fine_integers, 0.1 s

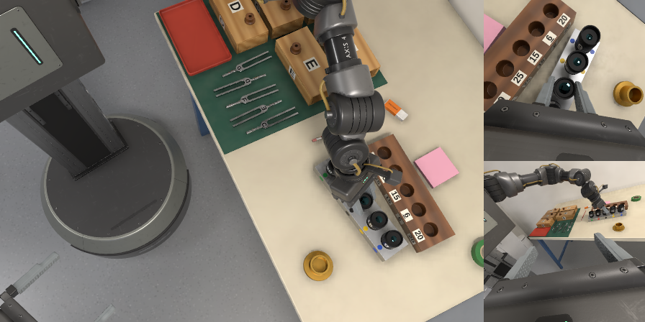R 488 -55 300, -28 92 -28, 96 26 -12, 110. L 629 485 54, 49 12 -86, 24 -97 0, 37. Camera 657 132 1014, -26 18 -95, 57 82 0
48765,-5519,29953,-12431,-14784,-7896,11000,62907,48495,5425,-29527,-3588,-7971,3686

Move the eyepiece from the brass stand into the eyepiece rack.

48793,-5507,29952,-12431,-14785,-7895,11000,62930,48504,5302,-29545,-3574,-7931,5386
